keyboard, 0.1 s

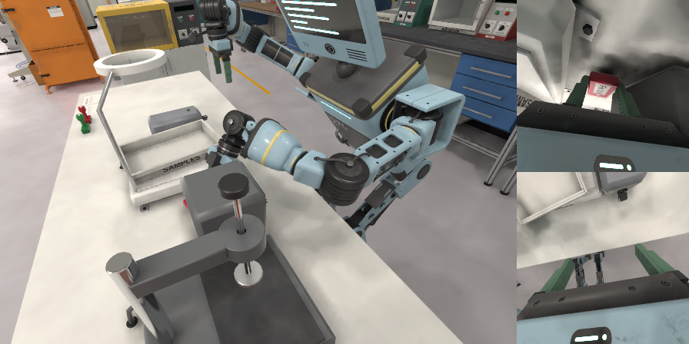R -149 303 990, 0 100 0, -41 0 91, 110. L -177 506 587, -48 79 -38, 62 1 -78, 49. Camera 537, -5 61 79, 100 7 0

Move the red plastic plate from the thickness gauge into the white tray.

L> a3 r16 w5 x10
